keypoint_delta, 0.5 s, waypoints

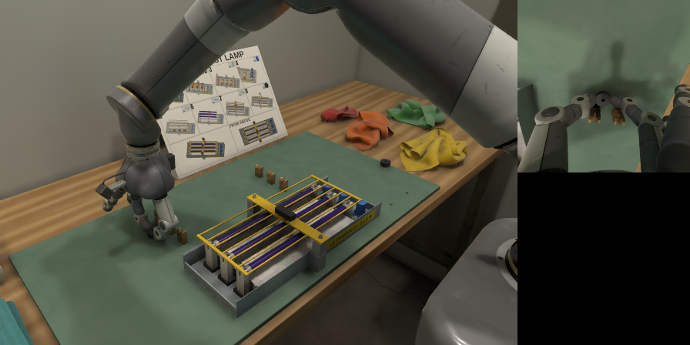R -216 528 676, -4 100 3, -75 -5 66, 21, tips 0 -24 175, 30 119 162, 0 20 177, -30 119 162. Base. Camera 565, 1 50 86, 100 -1 0

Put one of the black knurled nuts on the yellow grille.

R500457500490499511512501491t500529487i500485510m500460478r500486510 B500500500
